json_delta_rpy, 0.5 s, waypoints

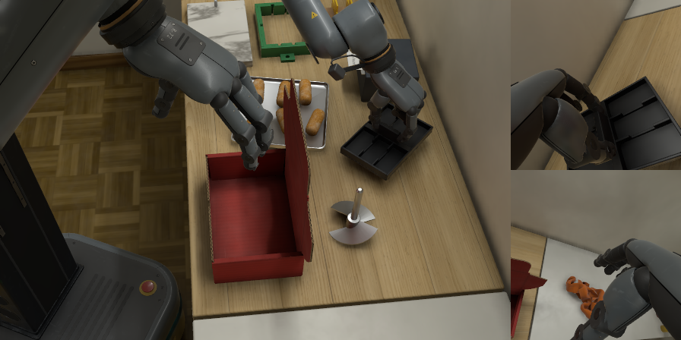R 494 -102 1276, 0 0 -100, 100 0 0, 96, tips 17 -13 122, 29 106 123, 6 107 125, -18 107 121. L 663 323 887, 0 0 -100, -98 20 0, 25, tips 19 -15 124, 26 -69 125, 6 -45 63, -14 -43 56. Base. Camera 703 -508 1774, -22 57 -79, 93 35 -1

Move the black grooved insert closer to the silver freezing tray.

{"right": {"position": {"x": 1.3, "y": -0.4, "z": -0.9}, "rotation": {"roll": 0.0, "pitch": 0.1, "yaw": 0.0}}, "left": {"position": {"x": 1.4, "y": -3.7, "z": -16.0}, "rotation": {"roll": 0.3, "pitch": -0.3, "yaw": -14.3}, "grip": 0.10, "thumb": {"thumb_x": 3.0, "thumb_y": -27.0, "thumb_z": -6.0}, "index": {"index_x": -2.0, "index_y": 25.4, "index_z": -9.4}, "middle": {"middle_x": 0.0, "middle_y": 0.5, "middle_z": 0.6}, "ring": {"ring_x": 0.1, "ring_y": 0.0, "ring_z": -0.1}}}
